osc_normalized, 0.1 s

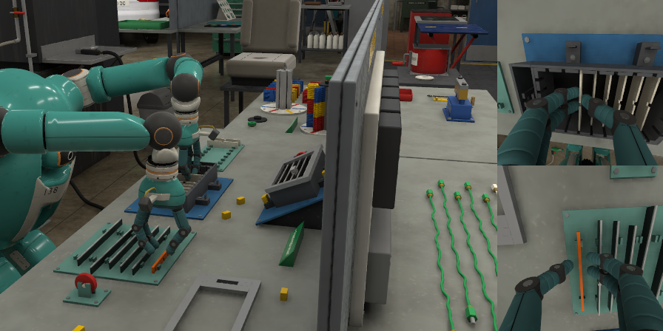R 580 -363 42, -5 0 -100, -100 1 5, 19, tips 0 -19 145, 12 17 147, -12 17 147. L 504 32 50, -3 11 -99, -3 -99 -11, 0, tips 0 9 145, 12 -8 146, -12 -7 147. Base. Camera 972 -1312 554, -21 92 -32, 97 22 0

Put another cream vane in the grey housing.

[0.000, 0.000, 0.000, 0.000, 0.000, 0.000, 0.69, 0.000, 0.000, 0.000, 0.000, 0.000, 0.000, 0.000, 0.000, 0.000, -0.003, -0.002, -0.003, 0.000, 0.000, 0.000, 0.94, 0.000, 0.011, 0.003, 0.000, -0.011, 0.002, 0.000, -0.010, 0.002, 0.000, 0.000, 0.000]
